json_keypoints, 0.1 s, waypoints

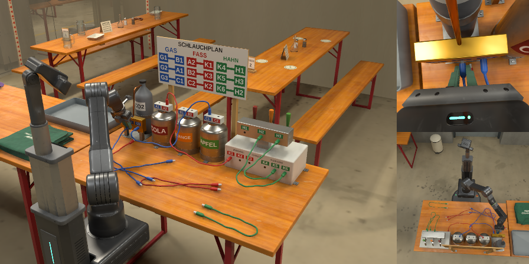R 696 421 90, 43 0 -90, 1 -100 0, 14. Base. Camera -946 -1060 1099, 76 48 -43, 53 -85 -1
{"arm": {"points": [643.9, 421.3, 198.1, 695.6, 438.3, 89.8, 695.7, 403.9, 89.9]}, "base": [0.0, 0.0, 0.000]}

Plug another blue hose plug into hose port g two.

{"arm": {"points": [652.6, 421.2, 198.8, 702.8, 430.9, 89.8, 702.9, 410.9, 89.9]}, "base": [0.5, -0.1, 0.000]}
